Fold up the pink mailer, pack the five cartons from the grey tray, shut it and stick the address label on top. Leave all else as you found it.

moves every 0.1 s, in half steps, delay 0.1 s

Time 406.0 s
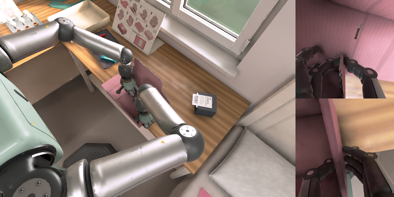C560 R501713339508600503561498421007t500480643i523503644m500505645r477506645e525606281 L472717389499600501421499562000t500504643i523438646m500489643r477435646e409616405

R500502500t500495500i500507500m500507500r500506500
Rt500490501i500514501m500514501r500515501
Ri500516502m500515502r500514502
Rt500495501
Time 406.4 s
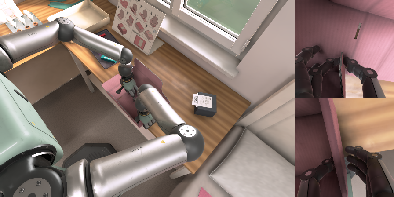C560 R501714339508600503561498421023t500474644i523513645m500514645r477516645e525606281 L472717389499600501421499562000t500504643i523438646m500489642r477435646e409616405

Rt500499501i500507501m500506501
Rt500501501
Rt500502500r500501500
Rt500503500r500501500
Rt500503500
Rt500503500i500501500
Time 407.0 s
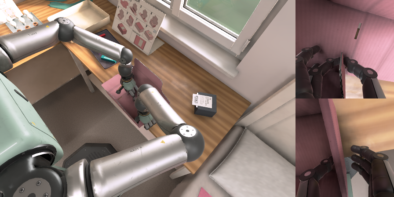C560 R501714339508600503561498421033t500472645i523522646m500522646r477522646e525606281 L472717389499600501421499562000t500504643i523438646m500489642r477435646e409616405

hold
R501502501497502500500
R500502503
R497498506497502500500
R494482506496500499500
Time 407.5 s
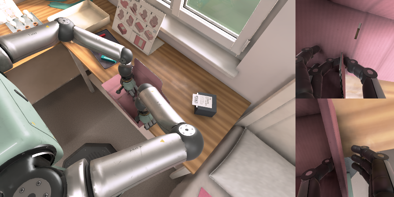C560 R501714339508600502561497420030t500475645i523523646m500522646r477523646e525606282 L472717389499600501421499562000t500504643i523438646m500489643r477435646e409616405

R495460509
R496440507
R500426503e504446501
R496434516506496508500e510452484
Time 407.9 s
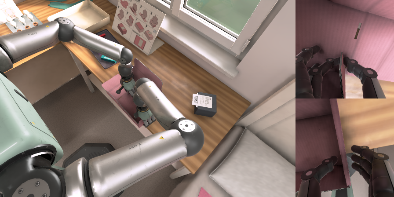C560 R499706340508600500561495421030t500475645i523523646m500522646r477523646e524602283 L472717389499600501421499562000t500504643i523438646m500489643r477435646e409616405

R487454537517490525500e516480463
R487478537517490525500
R498496520509494514500
R499510507
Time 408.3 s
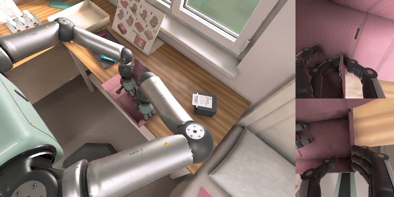C560 R497695346496600509564509424030t500475645i523523646m500523646r477523646e527596278 L472717389499600501421499562000t500504643i523438646m500489643r477435646e409616405

R499518501
R500520500
R503518500
R504518498
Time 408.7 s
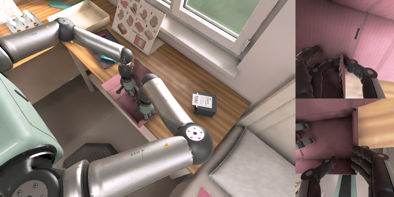C560 R497698346494599510565511425029t500475645i523523646m500522646r477522646e527598278 L472717389499600501421499562000t500504643i523438646m500489643r477435646e409616405

R504522498i500501501m500502501r500502501
R503522497i500502502r500504501
R503520497m500505502r500505502
Ri500505502m500506502r500506502 L493536499
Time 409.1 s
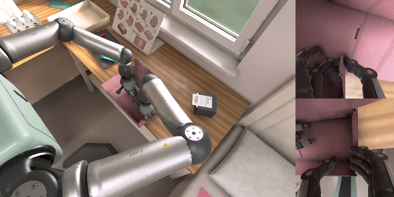C560 R497699346495599510565511425026t500475645i523520645m500519645r477519645e527598278 L472717389500600501421499562000t500504643i523438646m500489643r477435646e409616405

Ri500506503m500507503r500507503
Ri500508503m500508503r500508503
R503506497t500496500i500512503m500513503r500512503
R504490496t500493500i500517502m500517502r500517502
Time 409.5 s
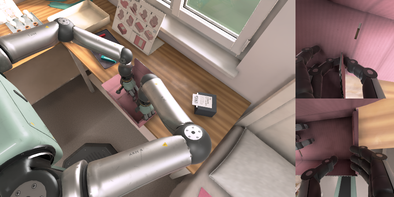C560 R497699347495599509565511425027t500475645i523520646m500520646r477520645e527598279 L472717389500600501421499562000t500504643i523438646m500489643r477435646e409616405

R507482490491502492500t500490500i500522501m500522501r500522501
R508488480475504474500t500489500i500524499m500524499r500524499e473460571
R504496487475504474500t500488500i500512499m500512499r500512499e462458583
R503500497487502485500t500489500i500504499m500503499r500503499
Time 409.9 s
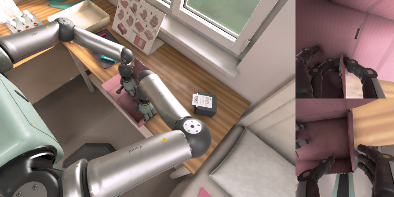C560 R498696344503600501564499423056t500467645i523541648m500541648r477541647e524594285 L472717389499600501421499562000t500504644i523439646m500489643r477435646e409616405

R503524497i500498500r500498500
R503554497m500498500
R501574499i500498500
R501572501m500499500r500499500
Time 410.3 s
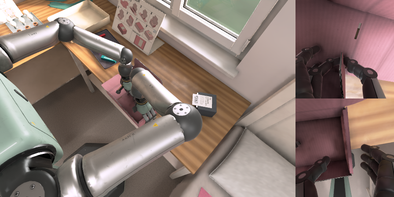C560 R498701343509599495563490423070t500457645i523544647m500544647r477544647e521595291 L472717389499600501421499562000t500504643i523438646m500489643r477435646e409616405

R499562501e493550504
R499548501e494536503
R500534500e496524502
R501524501
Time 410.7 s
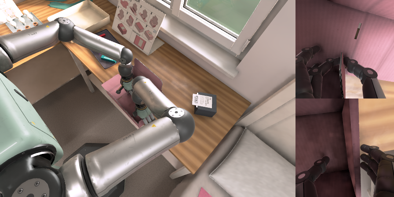C560 R498715343509599495563490423070t500456645i523543647m500544647r477543647e519604293 L472717389499600501422499562000t500504643i523438646m500489643r477435646e409616405

R501524499
R503528497t500497501
R504530496
Rt500494502
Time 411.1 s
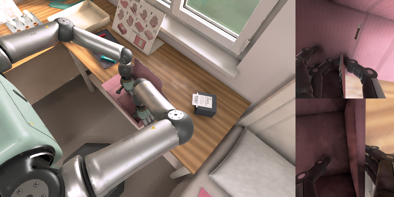C560 R498716344508600498564493423066t500459644i523543647m500544647r477543647e520606292 L472717389500600501421499562000t500504643i523438646m500489643r477435646e409616405

Rt500493502 L493538499
Rt500492503
Rt500491503 Li500501501m500519491r500504501
Rt500490503 L493530499t500493497m500511496r500502500
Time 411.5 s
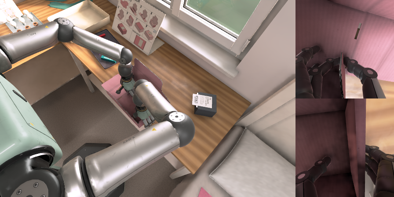C560 R498717344507600499564495423066t500460643i523543647m500544647r477543647e520606291 L472717389500600501421499562000t500504643i523438646m500489643r477435646e409616405

L493520499t500501500i500500501m500501500r500499500
Rt500489502 L493512499i500499500m500501500
Rt500488502 L493508499t500501500m500500499r500497500
L494498497t500501500i500499500m500499500r500497500
